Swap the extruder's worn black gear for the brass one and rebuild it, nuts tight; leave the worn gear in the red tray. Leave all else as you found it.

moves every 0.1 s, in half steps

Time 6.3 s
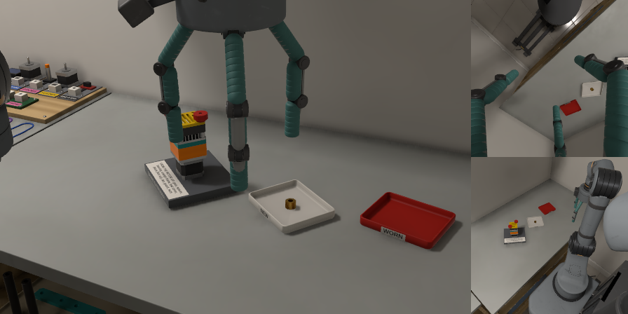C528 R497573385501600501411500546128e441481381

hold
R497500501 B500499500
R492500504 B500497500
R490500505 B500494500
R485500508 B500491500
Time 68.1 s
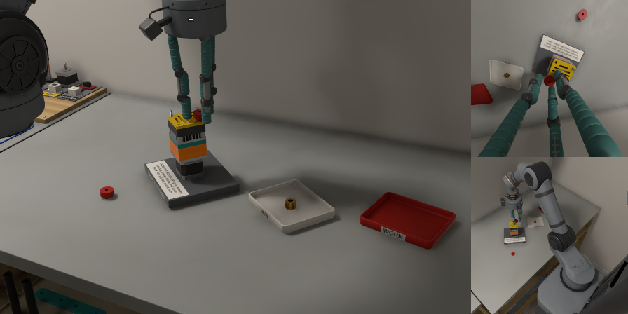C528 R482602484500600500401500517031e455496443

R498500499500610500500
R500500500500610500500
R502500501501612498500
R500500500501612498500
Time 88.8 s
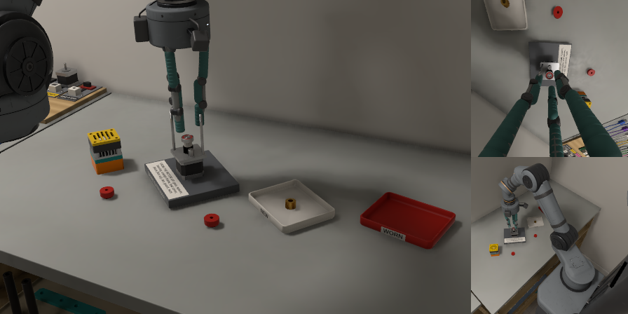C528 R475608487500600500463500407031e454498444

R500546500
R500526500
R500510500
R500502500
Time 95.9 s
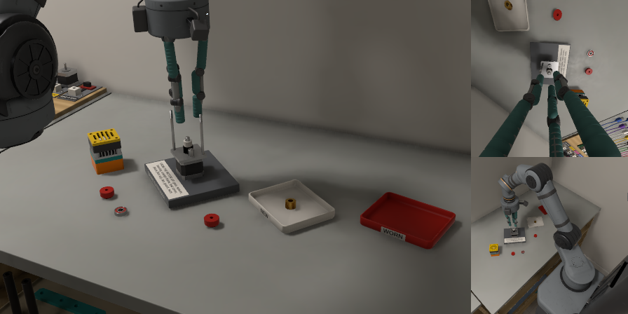C528 R475604486500600500463500407026e454498442

R500568500
R500554500
R500532500
R498512499
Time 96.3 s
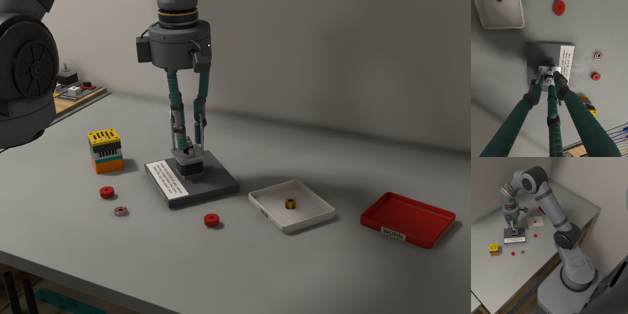C528 R475615486500600500463500407026e457503446

R498504499
R500500500
R500500500500500500483
hold
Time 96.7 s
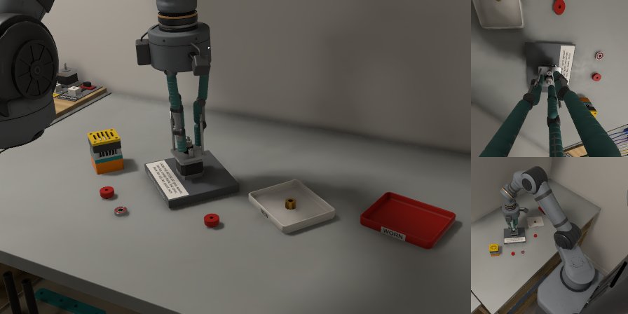C528 R475616486500600500463500407025e457503446

hold
hold
hold
hold
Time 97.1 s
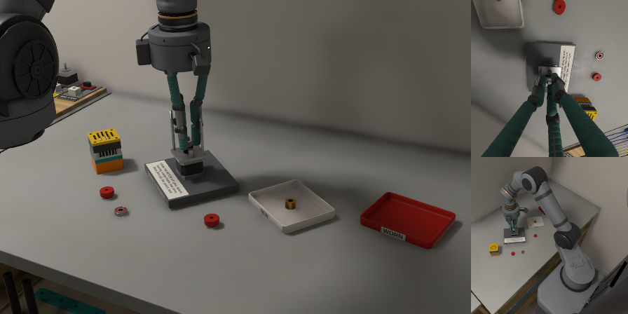C528 R475616486500600500463500407014e457503446

R500500500500500500494
hold
hold
hold
hold
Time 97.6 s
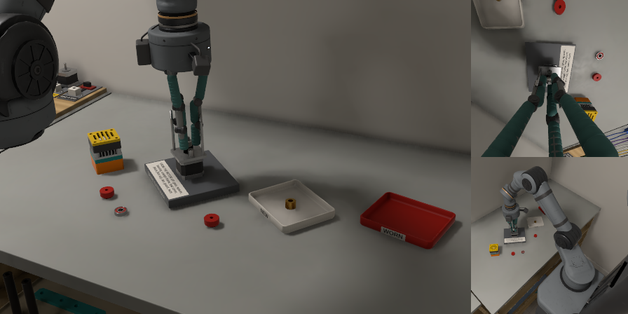C528 R475616486500600500463500407013e457503446

R500484500
R500466500
R500436500
R500414500
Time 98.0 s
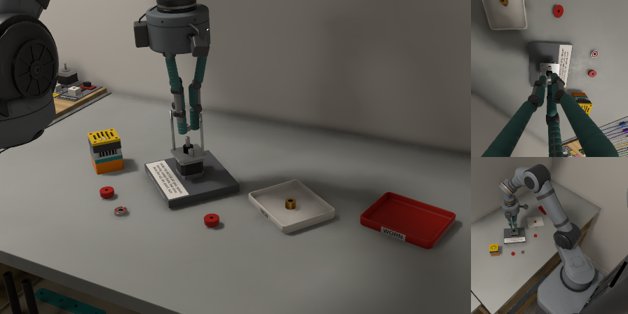C528 R475606487500600501463501407013e455499443

R501410498
R500422492
R496446467
R492470439
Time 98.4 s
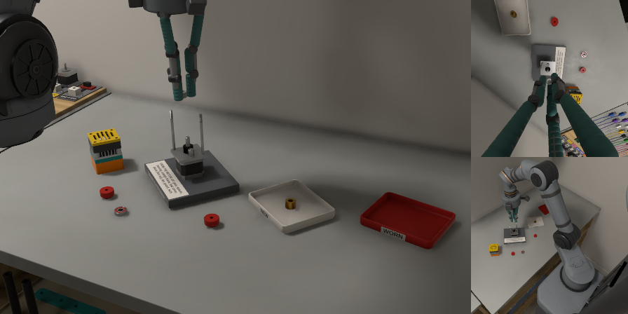C528 R474591482501600500463501407013e452492435

R488500410
R489526396
R487552400
R488572410
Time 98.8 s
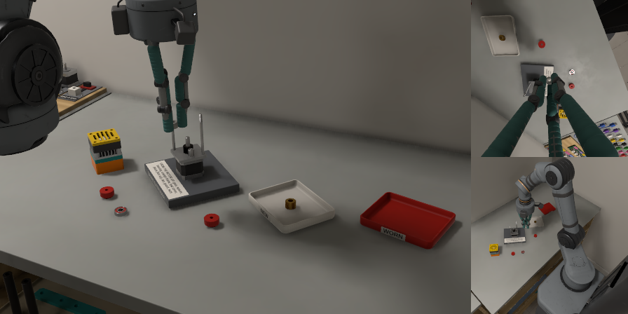C528 R471599461501600501463501407013e451486422

R489590427
R492600445499500502500
R494606465
R498606480e542558555
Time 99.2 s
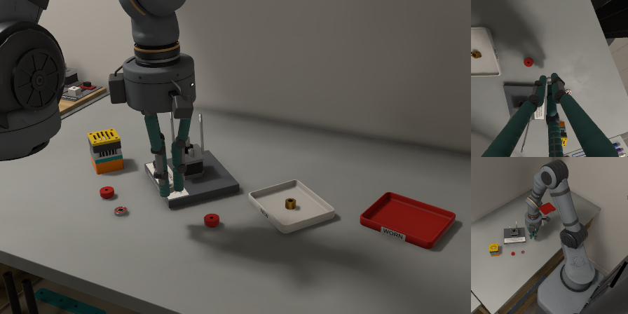C528 R470621450500600499463499407013e458492427

R498590493
R501566498
R500540500
R499522502
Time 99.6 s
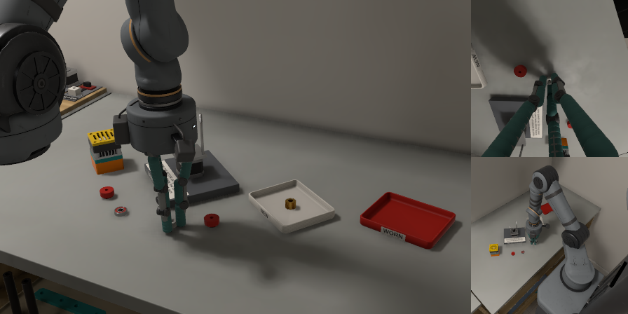C528 R470634449500600500463500407013e463503436

R499510502
hold
hold
R500502500500500500510
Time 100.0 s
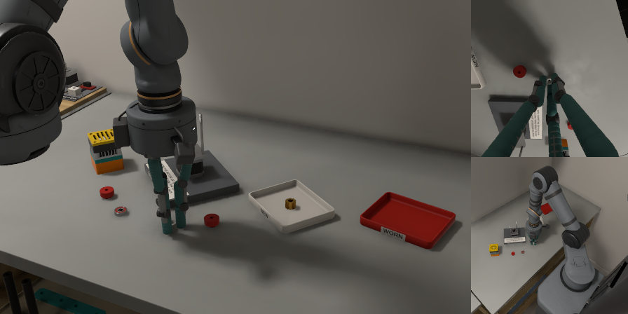C528 R470635449500600500463500407013e464504437

hold
hold
hold
hold
hold
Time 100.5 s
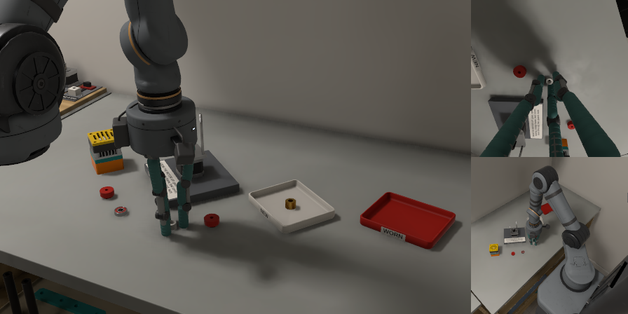C528 R470634449500600500463501407023e464504437

R499496502
R499482502
R501454503500500500508
R501424504
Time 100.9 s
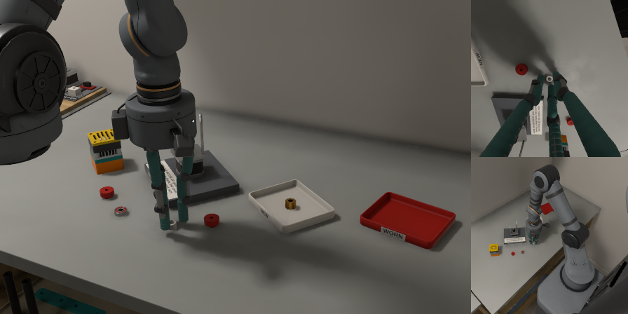C528 R470630450500600500463501407023e462500434

R502404513
R502394526
R504394541
R506398556
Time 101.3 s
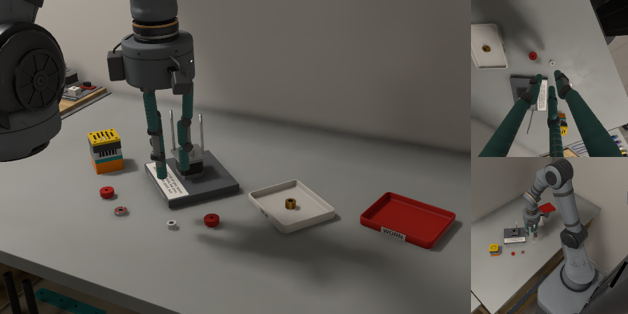C528 R470608455500600501463501407031e453488421

R507408571
R507418584498500499500
R508438595
R508460601
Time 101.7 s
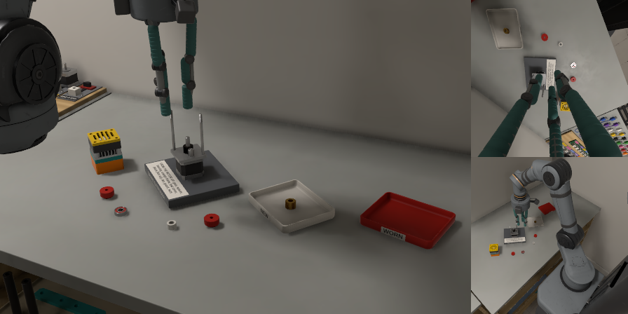C528 R472590472500600500463500407031e450487426

R509492593
R506526573
R505542545
R502540521
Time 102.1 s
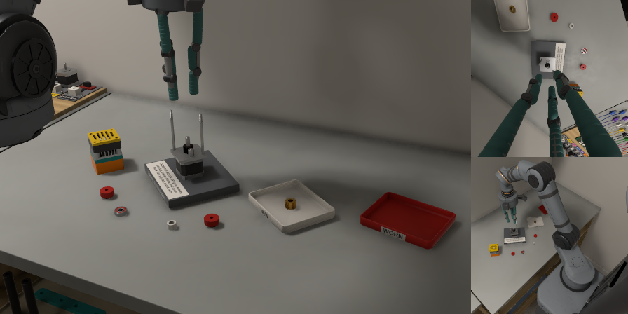C528 R473593488500600499463499407031e452494439

R500530506
R500516500
R500506500
R500504500
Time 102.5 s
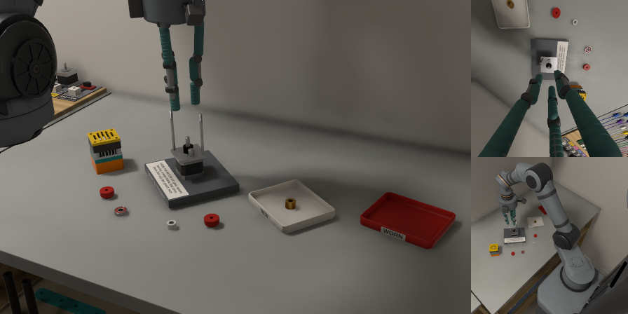C528 R473597488500600500463500407031e452496441

hold
hold
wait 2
R500506500
R500516500
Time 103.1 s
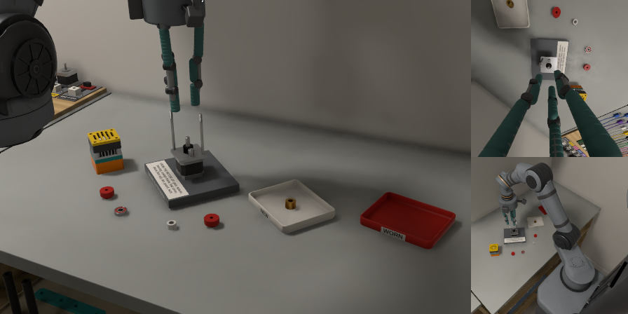C528 R473598488500600500463500407031e452496441

R500534500
R500554500
R500572500
R500578500
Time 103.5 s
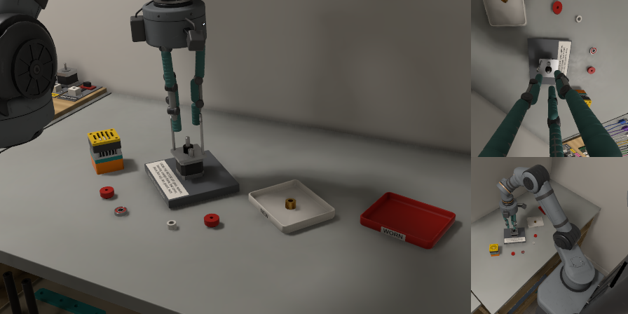C528 R473609488500600500463500407031e454500445

R500562500
R500538500
R500516500
hold
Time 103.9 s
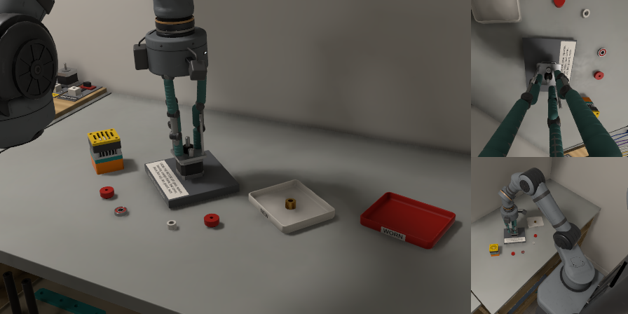C528 R473618488500600500463500407031e456505449

hold
R500500500500500500483
hold
hold
hold
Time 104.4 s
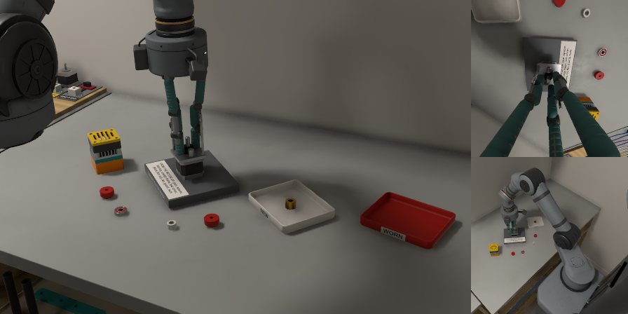C528 R473618489500600500463500407022e456505449

hold
hold
hold
R500500500500500500490
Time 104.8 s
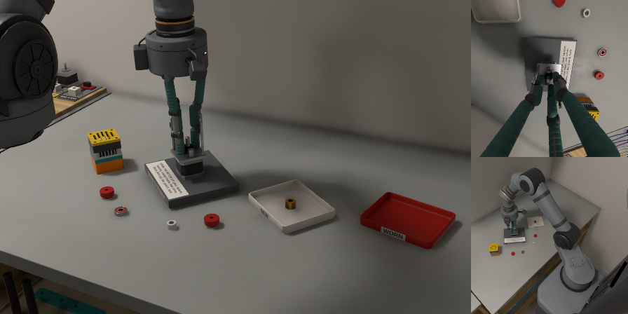C528 R473618488500600500463500407021e456505449

hold
hold
hold
hold
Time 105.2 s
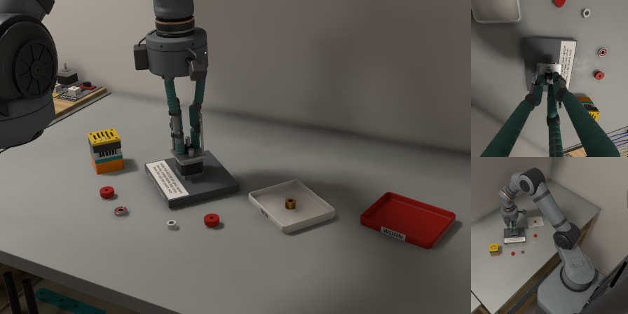C528 R473618488500600500463500407021e456505449

R500482500
R500460500
R500428500
R500402500
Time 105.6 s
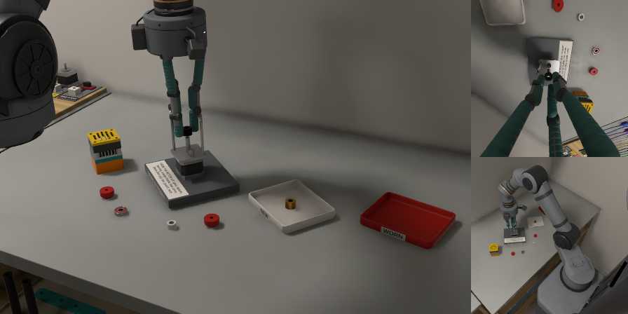C528 R473607488500600501463501407021e455500445

R500400500498502499500
R505418497498506499500
R529452488500516500500
R558482476500526500500
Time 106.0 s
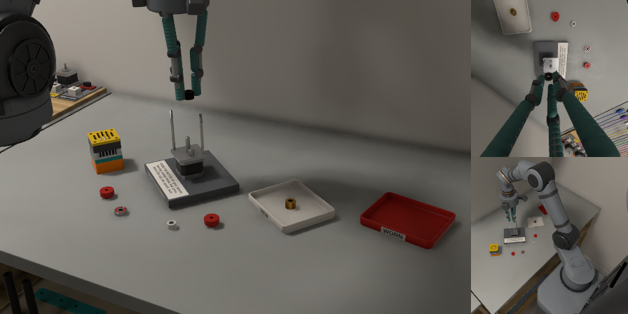C528 R477592487501600501455501411021e452494439

R588504460501536498500
R605518451503546497500
R613526447504558495500
R613530447506568494500
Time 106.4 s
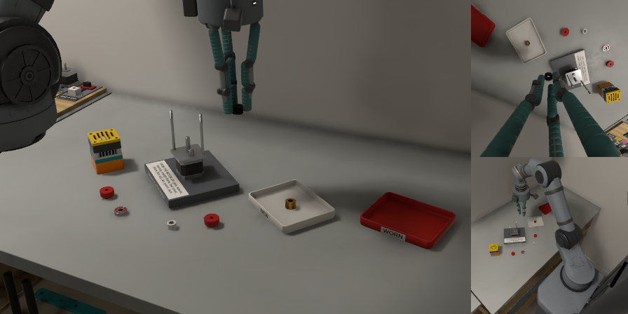C528 R500596476503600501425503434021e463497434

R612532449507578492500
R612534449509586492500
R612536449511588493500
R612538449513588493500
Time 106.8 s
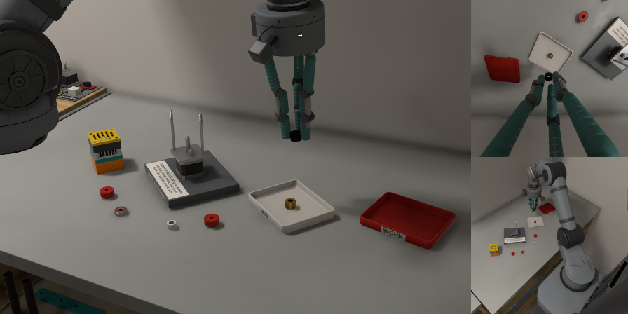C528 R524604465509600504401509492021e476502429

R610540450512582495500
R610542450510572495500
R609546452510560495500
R607548454509550497500
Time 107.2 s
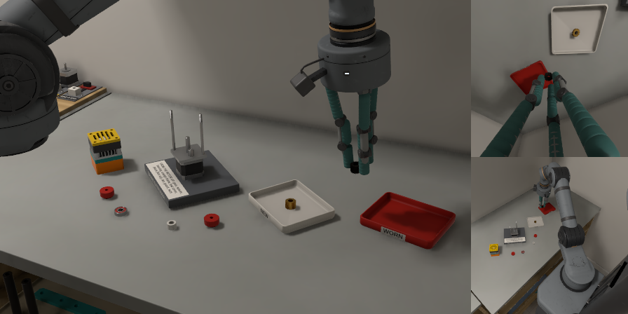C528 R548614454513599506410509543021e490514425

R595550458508538496500
R575552467505528497500
R543546482503516497500
R518538497503508497500
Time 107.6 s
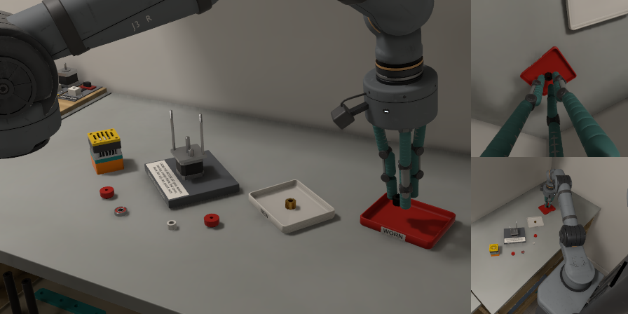C528 R561624448515599507420508559021e500529420

R503522503
R499510502
R497504501
hold
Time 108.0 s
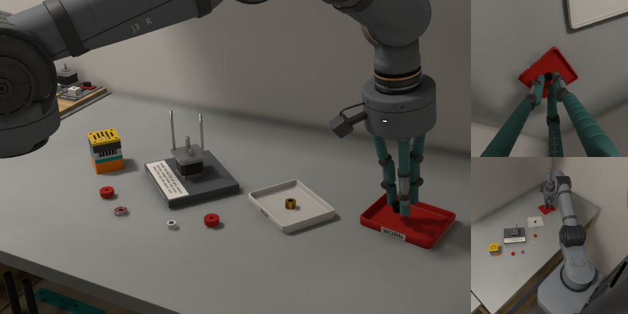C528 R561627448515599507420508560021e501531421

R499500502
hold
hold
R500508500501500498500
R500516500
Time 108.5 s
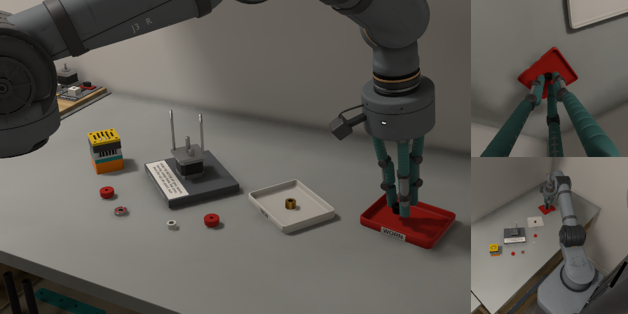C528 R561628448516598507420509559021e501531421

R500520500501500498500
R500522500
R500518500
R500512500
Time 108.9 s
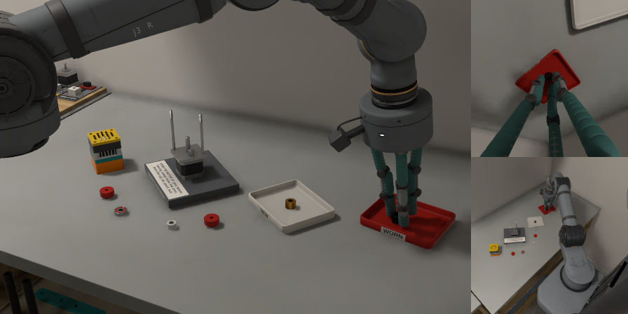C528 R561632448517598507420509559021e501532421

R500506500
hold
hold
R500504500500500500510
R500504500500500500509
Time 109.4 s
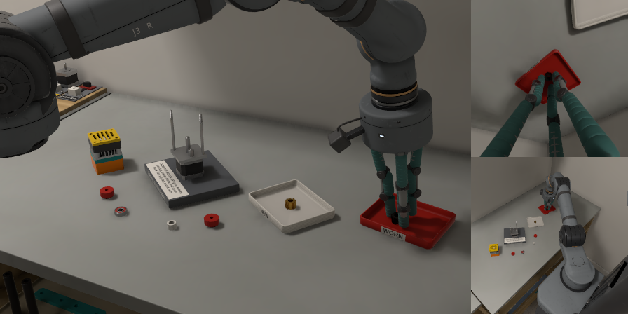C528 R561632448517598508420509560021e501533421

hold
hold
R500492500
R500478500
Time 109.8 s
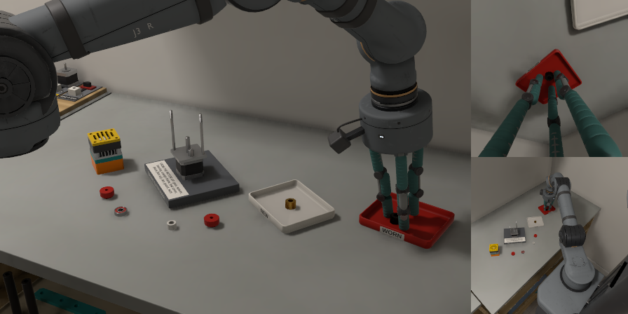C528 R561632448517598508420509560030e501532421

R492470504498488499500
R477472507494468500500
R453480515489442503500
R430486524484416503500
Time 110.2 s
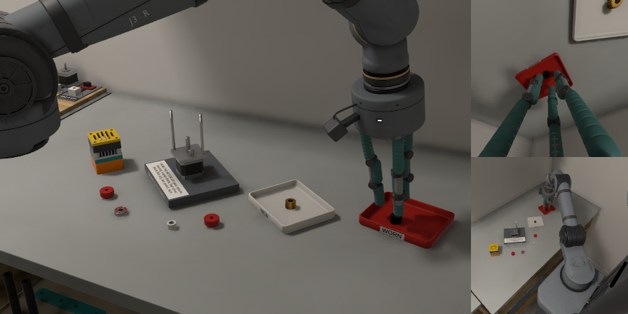C528 R556626450515599507408511539030e498526422

R413492529482400505500
R409494530484396505500
R411496529485394508500
R411498529487394508500
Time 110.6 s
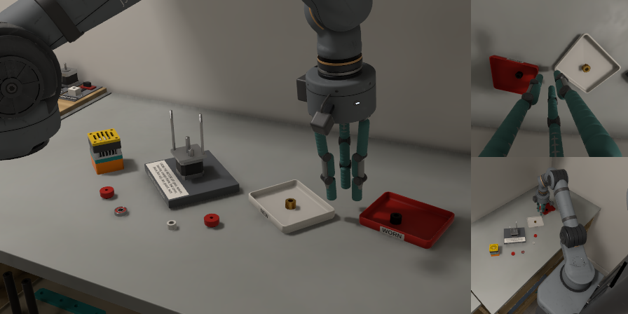C528 R537625456508600503408509462030e491518427

R411500529491396510500
R416502528493402510500e472488516
R433508521493422508500e479500512
R461514511496452505500e490506512
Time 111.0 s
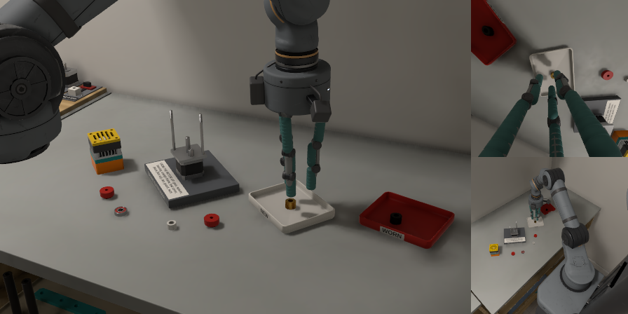C528 R520625462502600500454501411030e485515431

R484516505499478504500
R495512503
hold
R500502500
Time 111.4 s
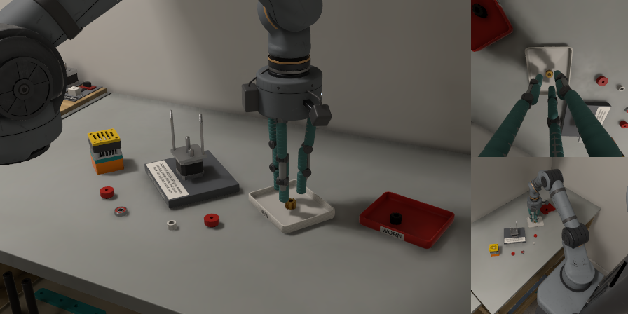C528 R517628463500600500463500407030e485516432

hold
hold
hold
R498506499
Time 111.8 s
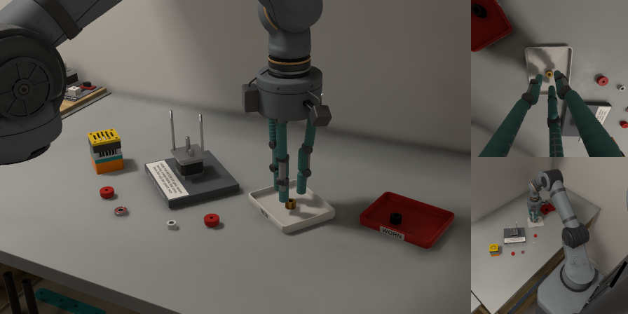C528 R517628463500600500463500407030e485516432

R496514499
R498520499
R500520500
R500516500
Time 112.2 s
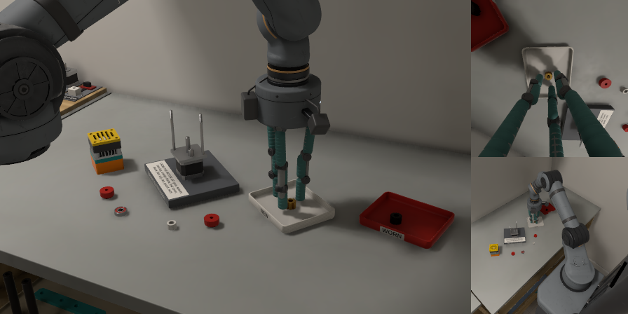C528 R517631463500600500463500407030e485518433

R500510500
hold
hold
R500500500500500500484
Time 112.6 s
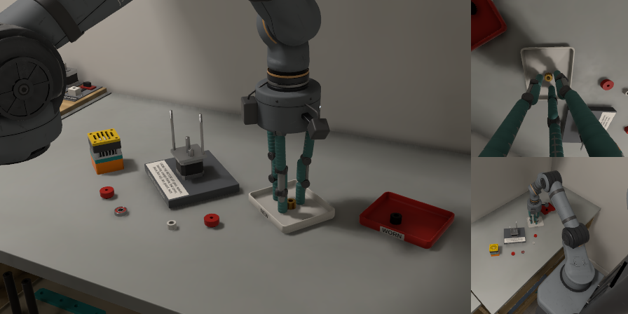C528 R517633463500600500463500407030e486519433

hold
hold
hold
hold
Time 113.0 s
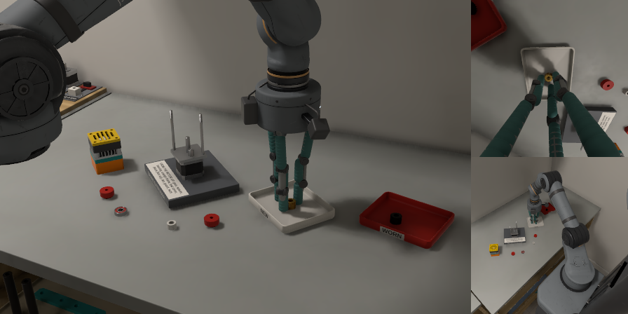C528 R517633463500600500463500407021e486519433

hold
hold
R500500500500500500490
hold
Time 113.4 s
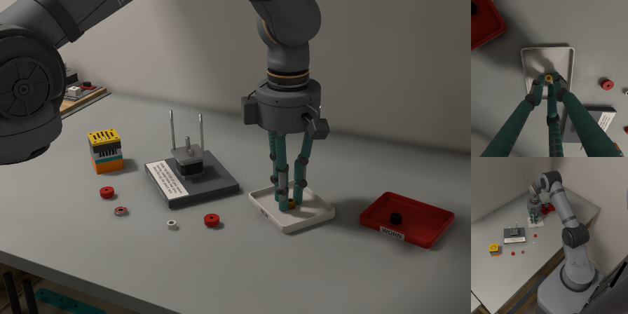C528 R517633463500600500463500407021e486519433

hold
hold
hold
R500486500
R499466502
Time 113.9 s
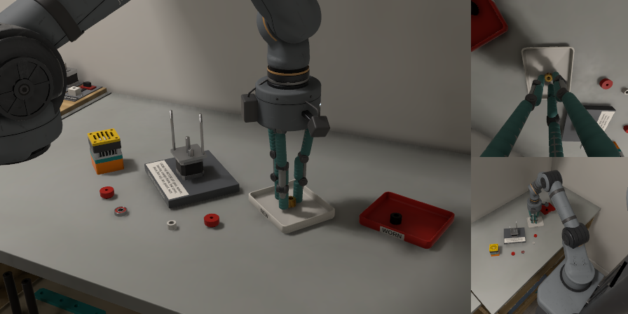C528 R517631463500600500463500407020e485518433

R495436503
R488412505
R474400515
R459400525
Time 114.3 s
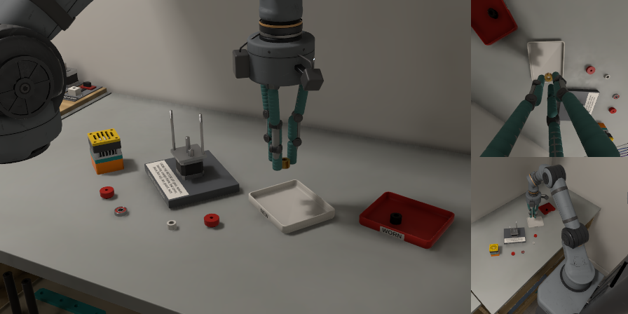C528 R513612465501600501463501407020e479508430

R438410537
R425422546
R415438551
R407452555
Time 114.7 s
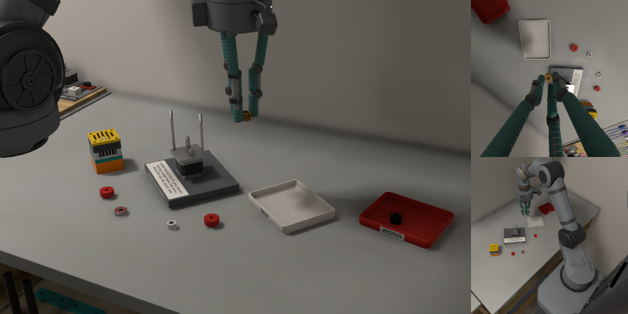C528 R497596475500600500463500407020e467498431

R402468558
R402480558
R415496551
R431510541
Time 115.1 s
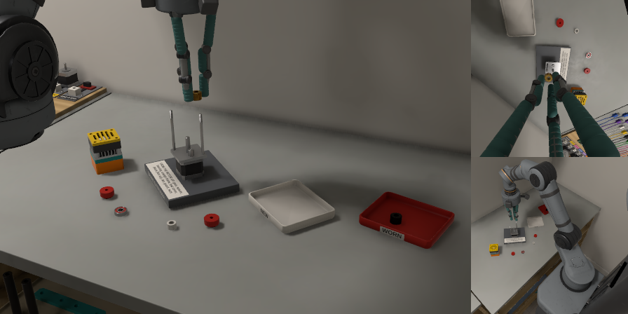C528 R477593486500600499463500407020e455495437

R459532523
R484550510502500501500
R497560501
R501560498
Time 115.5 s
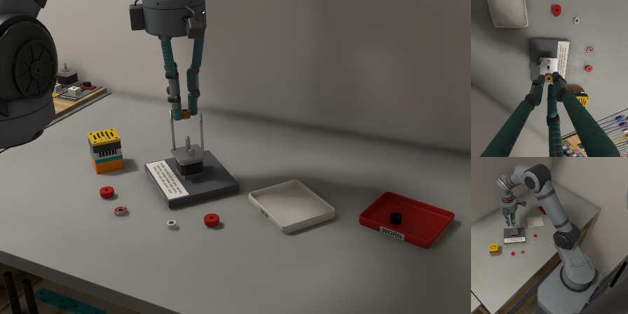C528 R473604488500600500463500407020e453498443

R500544500
R500524500
R500510500
R501506498
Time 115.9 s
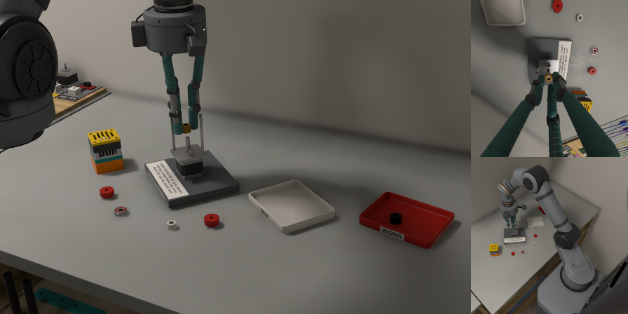C528 R473609488500600500463500407020e455500445

R500504500
R500504500
hold
hold
hold
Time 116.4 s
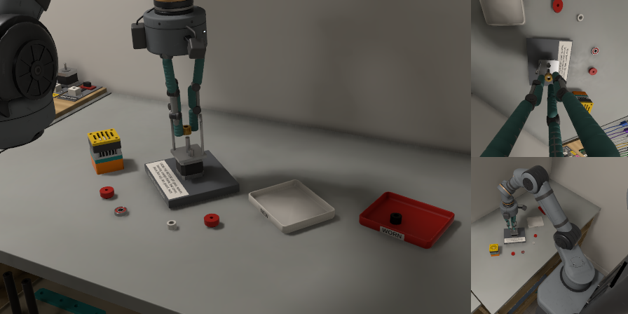C528 R473610488500600500463500407020e455501445

R500504500
R503508499
R503510499
R500508500
